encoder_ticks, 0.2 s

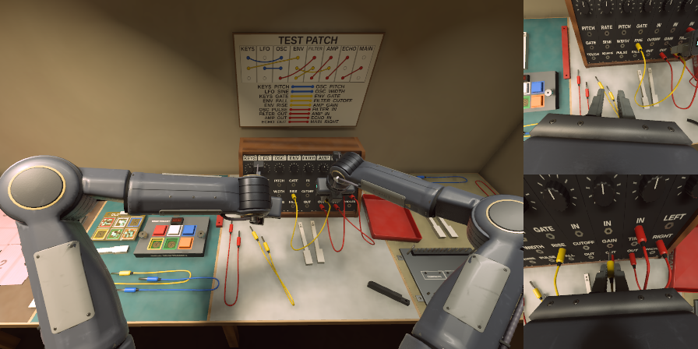R joints 34 54 55 87 100 -59 42, 615 -229 131, 37 0 -93, 1 -100 0, 12. L joints 6 45 58 108 95 -64 79, 486 -3 216, 52 -9 -85, -16 -99 0, 24. Torso joints 545. Base. Head 0 42. Camera 58 -1 745, 74 0 -67, 0 -100 0
2431,2658,2679,3034,3189,1372,2530,12,2120,2556,2705,3281,3125,1318,2949,24,545,0,0,2048,2047,2526

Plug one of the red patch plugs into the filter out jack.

2431,2660,2677,3032,3186,1375,2530,0,2120,2556,2705,3281,3125,1317,2949,24,545,0,0,2048,2045,2526
